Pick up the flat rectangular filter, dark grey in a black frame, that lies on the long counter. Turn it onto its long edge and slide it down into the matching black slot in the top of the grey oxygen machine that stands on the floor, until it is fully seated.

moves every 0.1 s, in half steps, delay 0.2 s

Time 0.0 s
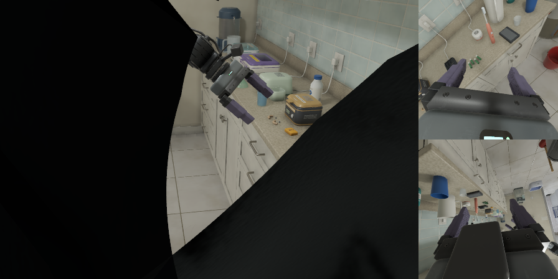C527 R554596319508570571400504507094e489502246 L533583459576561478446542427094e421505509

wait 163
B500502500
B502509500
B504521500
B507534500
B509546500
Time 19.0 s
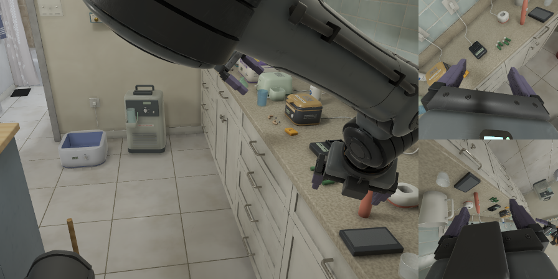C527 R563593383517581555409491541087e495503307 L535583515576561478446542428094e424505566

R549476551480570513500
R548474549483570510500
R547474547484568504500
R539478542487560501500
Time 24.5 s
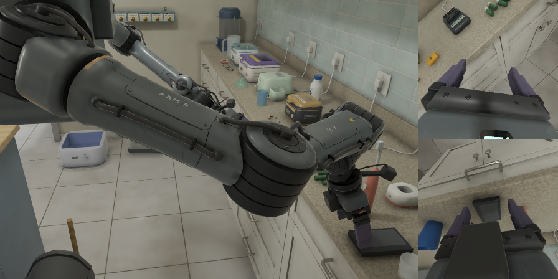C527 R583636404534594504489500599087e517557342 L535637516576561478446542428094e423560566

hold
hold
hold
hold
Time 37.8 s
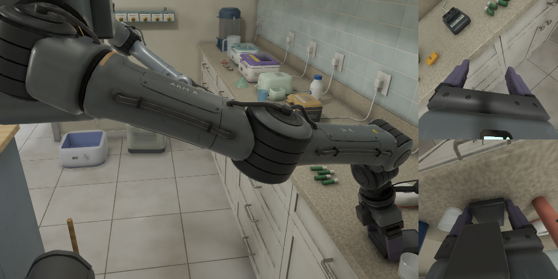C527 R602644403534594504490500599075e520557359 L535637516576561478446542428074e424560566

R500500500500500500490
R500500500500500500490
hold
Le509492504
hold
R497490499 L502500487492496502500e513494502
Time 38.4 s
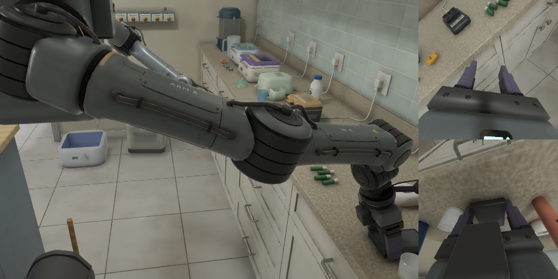C527 R602644403534594504490500599074e520557359 L535637516576561478446542428051e424560566

R493472499 L504502459478488505500
R480456497 L510500428463478511500
R458444494 L509502401448468518500
R431448491 L508498390440464520500
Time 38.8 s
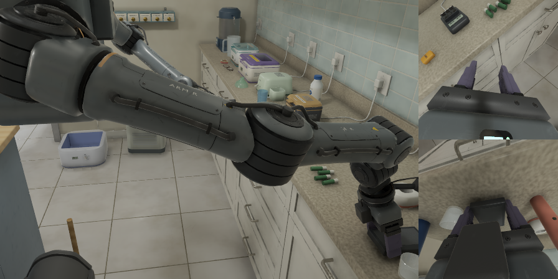C527 R601642403534594504490500599074e520557357 L536637512576560476448535422051e427560566

R409460489 L506496391440464520500
R397470488 L505490399441462521500
R394472490e481490437 L502484401439462522500
R402476497506508503500e488472450 L502478405439464522500
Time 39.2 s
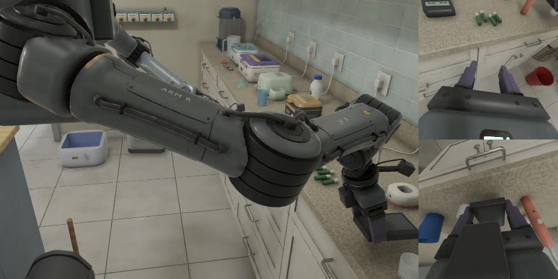C527 R587631401535594504490500599074e518555341 L538637489575559470469491405051e432571560

R419480511517526511500e495468466 L501476410440464524500
R441486521528540517500e498472480 L500472418443462525500
R465492531532548521500e499488489 L498470423444462527500
R478494535535552522500e495508496 L499468428442462528500
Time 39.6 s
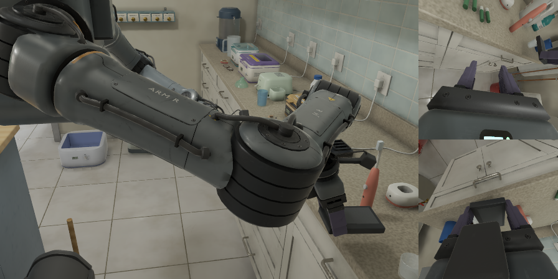C527 R566625401532594507499493600074e514551330 L538633467573557464501445416051e436582551

R484492537534554524500e493518495 L500466434442462528500
R484490534532554525500e494516497 L498464439442462528500
R486488533531554526500e493516495 L497462445443462529500
R487484530530552529500e492514493 L496462452445462528500
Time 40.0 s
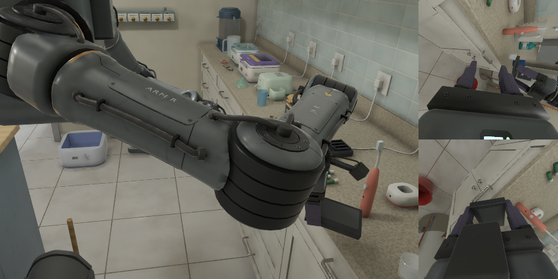C527 R560623408522595520540472587074e514551328 L537626451573556460536420453051e438592541

R487482530530552529500 L498464455445462528500
R488482527529552532500 L498464460444462531500
R490480526528550535500 L497462465447462532500
R493476524527550536500 L496462472447460532500
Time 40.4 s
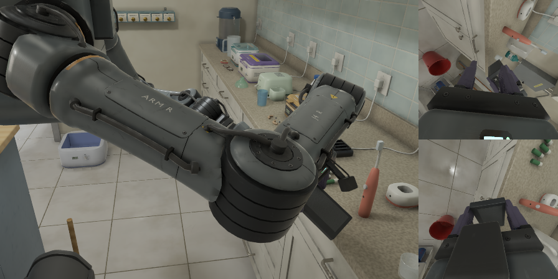C527 R557619415513593535577468555074e512554327 L537617440573554458561421504051e437601529

R494474522525550536500 L496464477446460530500
R494474522524548539500 L496468481447460532500e487526436
R496472521523548542500 L497470486448460534500e487524432
R496470518523546542500 L499468489447460532500
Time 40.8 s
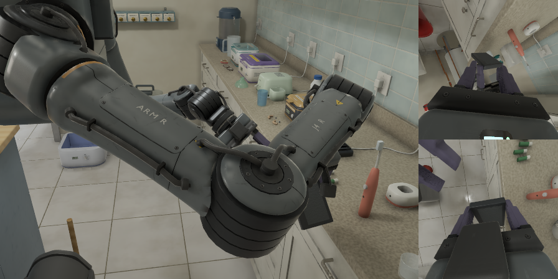C527 R555614421505586551598485515074e510558326 L536609433572554457569449552051e434608515

R496468514523544545500 L496472493448460534500
R496468514524544546500 L494476497448458534500
R500464512522542547500 L496476500450458533500
R500466509520538544500 L495480503454462532500
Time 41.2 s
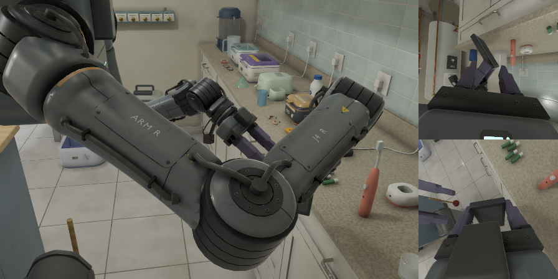C527 R554608425499576565596519480074e507562325 L535602431572555457554494584051e430613496

R503472505516530537500 L497486502462468526500
R501482502510520526500 L497492504476478518500
R500490504505508513500 L498496505489490509500
hold
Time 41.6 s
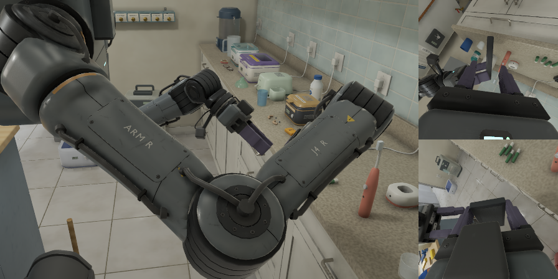C527 R554601426496565576575552460074e504566323 L534598431571557458525536590051e423613474

R500500500
hold
hold
hold
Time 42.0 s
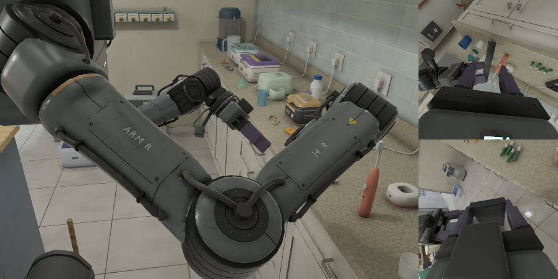C527 R554599427495563577570557458074e504566323 L534598431570557458519541589051e422612470

L501498497
hold
hold
hold
hold
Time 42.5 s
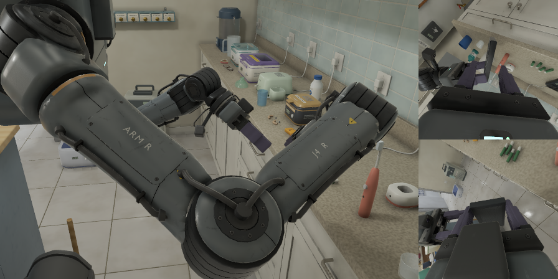C527 R554599427495563577571557458074e504566323 L534597431571557458519541589051e422613470

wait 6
L503502498
L524518489
L544534480499500503500
L544536480
L532528480
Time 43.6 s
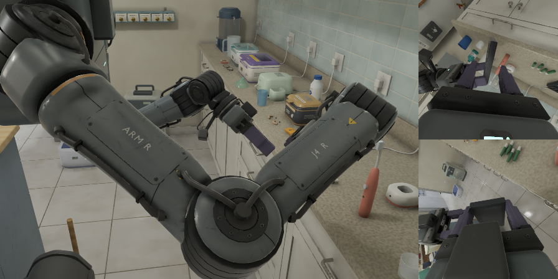C527 R554599427495563577571557458074e504566323 L537600429570558458519541589051e424613474

L516516491
hold
hold
L500500500
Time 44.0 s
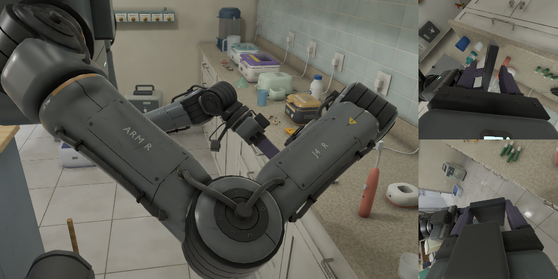C527 R554599427495563577571557458074e504566323 L543605426570558458519542589051e431613478

L500500500500500500460
L500500500500500500460
L500500500500500500460
hold
L500500500500500500460
L500500500500500500468
hold
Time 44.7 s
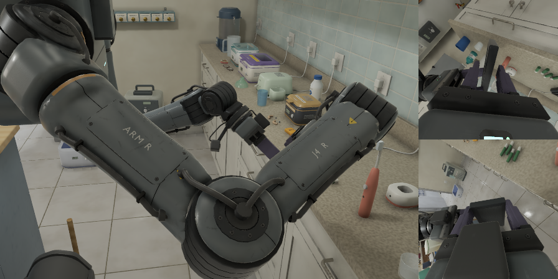C527 R554599427495563577571557458074e504566323 L543605426570558458519542589032e430613478

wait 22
R500500500500500500520
hold
hold
hold
hold
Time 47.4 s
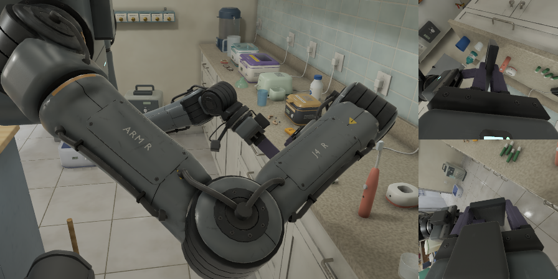C527 R554599427495563577571557458074e504566323 L543605426570558458519542589016e430613478

hold
R501498497 L502500503500498500500
R500490488 L507504528497488506500
R503480476 L512510559493474513500
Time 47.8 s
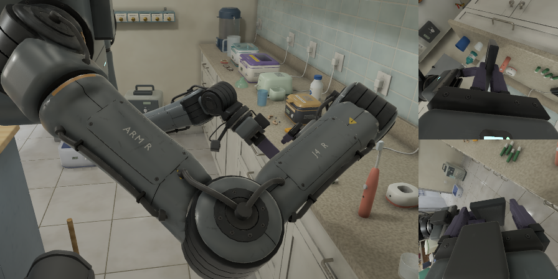C527 R554599427495563577571557458094e504566323 L543605426570558458519542589016e430613478

R503470460 L516516587487462518500
R502466451499502498500 L518520611485452522500
R495480446492504498500e483470457 L513520621483448523500
R485504444484508495500e479460450 L506520625482446521500
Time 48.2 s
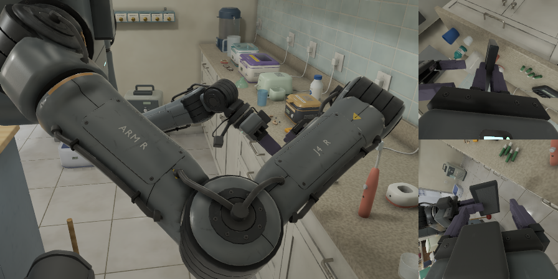C527 R554595421495563577571557458094e503564320 L546607439571562468499547588016e430613479

R480522447477512492500e474470453 L498520625479444521500
R475534450475514491500e472484463 L491520624481444520500
R473540451473514492500 L485518625481444520500
R475540452473514492500 L478514625478442519500
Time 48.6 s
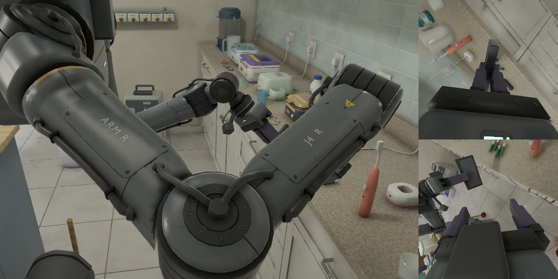C527 R552595409503571570570549448094e498557310 L547612466569571486457556571016e429614481

R475538450473514492500 L470514619477440517500
R475538450474516490500 L463512619478438514500
R473538451474516490500 L456510618478436514500
R473538451473514492500 L449510613477436513500
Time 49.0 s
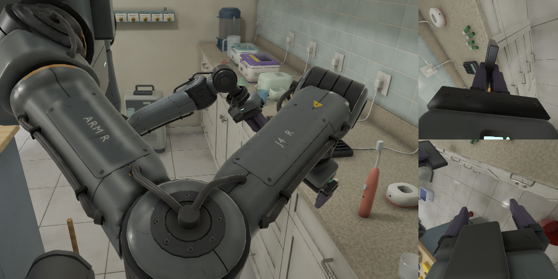C527 R546603398514584553566532432094e493555304 L542616493560580503425556534016e429614486

R475536450473514492500 L443508607476434511500e488498541
R474536448474516490500e493484488 L437508604476432511500e486498537
R474538448474516490500e497478490 L431506598475432509500e486496540
R475534450474514490500e503484496 L429502590476432506500e483494539
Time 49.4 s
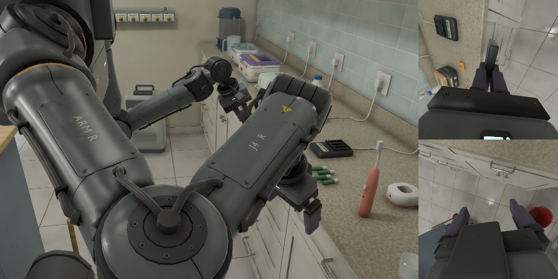C527 R540612387526591532558512420094e489554300 L531618518548586514415550483016e427613495

R478530457477512492500e507486501 L436500574481442506500
R482522467483510494500e509490504 L449500556484456504500
R489512481491506496500e506492503 L473500529490474503500
Re502500503 L490500508
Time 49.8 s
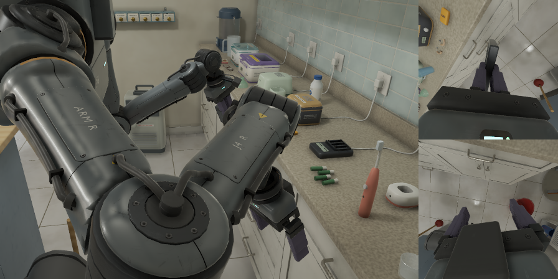C527 R534620376535593511549492413094e489550299 L516618538535592519433538436016e424612502

R502500499
hold
hold
hold
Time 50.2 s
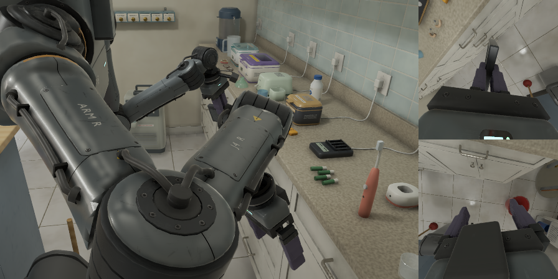C527 R533621374537592507547487412094e489549299 L513618541531593519440535428016e423612504

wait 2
B500501500
B500504500
B500509500
B500514500
B500518500
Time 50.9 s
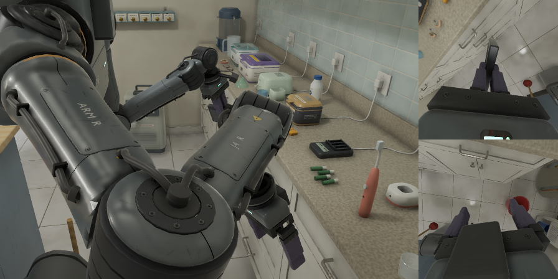C527 R533621374537593507547487412094e489549300 L513619542531593519440535428016e423612505

B500522500
B500526500
B500530500
B500534500
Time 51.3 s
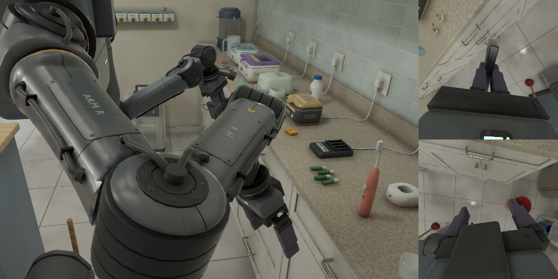C527 R532621382537593507547488412094e488549307 L511619549531593519440535428016e422612513

B500537500
B500541501
B500545501
B500548500
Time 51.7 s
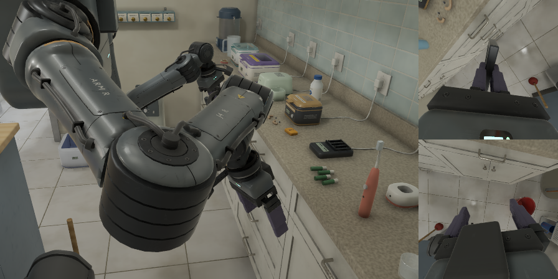C527 R529621397537593507547488412094e486549322 L509618564531593519440535428016e419612527

B500551500
B499554500
B499557500
B500560500
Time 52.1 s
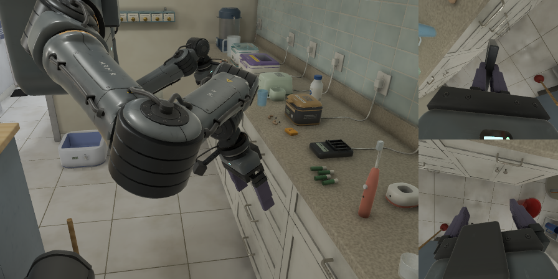C527 R526621418537593507547488412094e482549343 L505618585531593519440535428016e416612548

B500562501
B500564501
B500566500
B500569500
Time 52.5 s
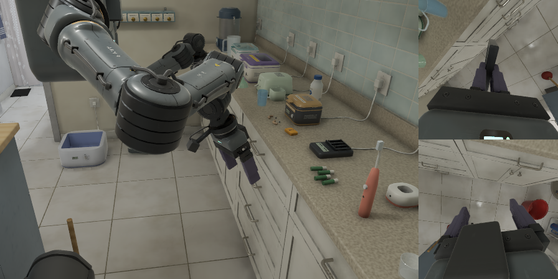C527 R522621444537593507547488413094e478549369 L501618612531593519440535428016e411612575

B500570500
B500571500
B500572500
B500573501
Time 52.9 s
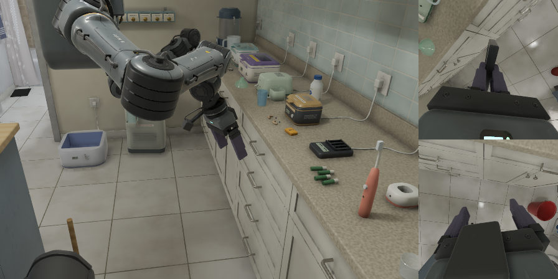C527 R516621474537593507547488413094e473549399 L496618642531593519440535428016e406612605

B500573501
B500573500
B500573500
B499573501
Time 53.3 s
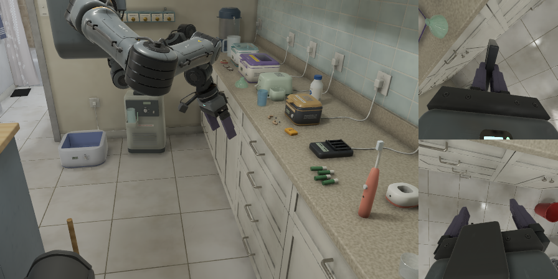C527 R511621507537593507547488413094e468549432 L490618674531593519441535427016e401612637

B499573501
B500573500
B500571500
B500570500
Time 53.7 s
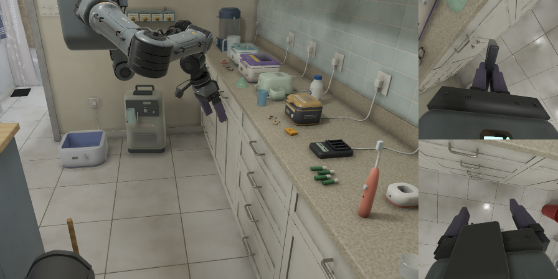C527 R506621539537593507547488413094e463549464 L484618707531593519441535427016e395612669

B500569500
B500567500
B500565501
B500563501
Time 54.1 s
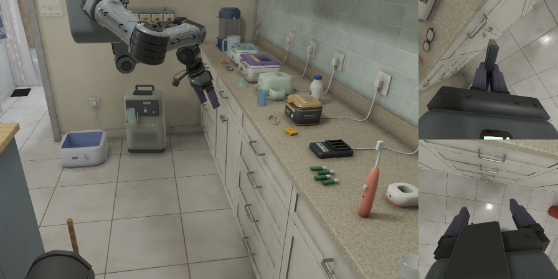C527 R500621570537593507547488413094e457549495 L479618738531593519441535427016e390612700

B500561500
B500558500
B500555500
B500552500
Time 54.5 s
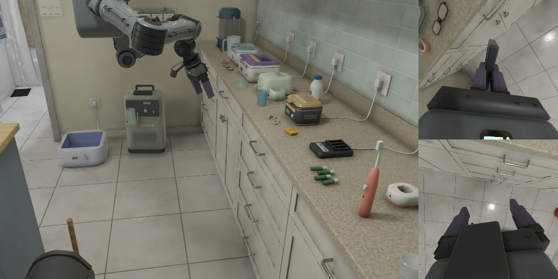C527 R496621599537593507547488413094e453549523 L474618766531593519441535427016e385612728

B500549500
B500546501
B500542501
B499538500
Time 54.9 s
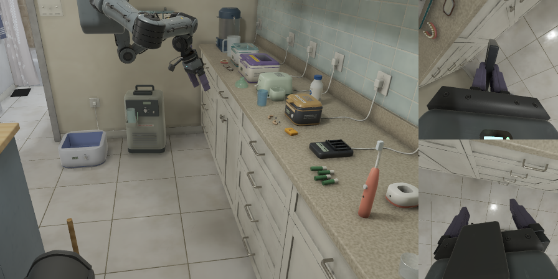C527 R492621622537593507547488413094e449549547 L470618789531593519441535427016e381612751

B499535500
B500532500
B500528500
B500523500
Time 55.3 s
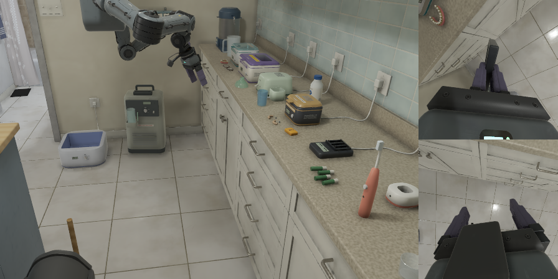C527 R488621639537593507547488413094e446549564 L467618807531593519441535427016e378612769

B500519500
B500513500
hold
hold
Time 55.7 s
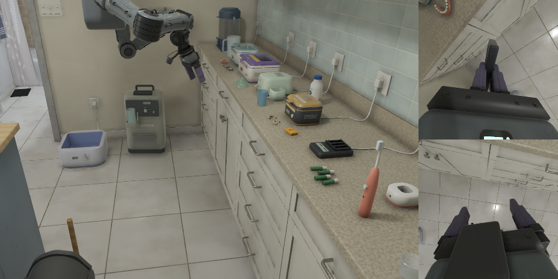C527 R487621650537593507547488413094e444549575 L465618817531593519441535427016e376612779

hold
hold
hold
hold
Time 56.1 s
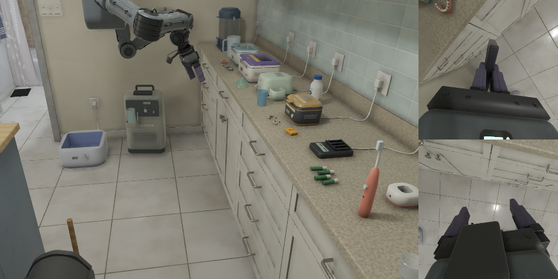C527 R487621651537593507547487413094e444549576 L465619818531593519441535427016e375612781

hold
hold
hold
R500502500 L500502500
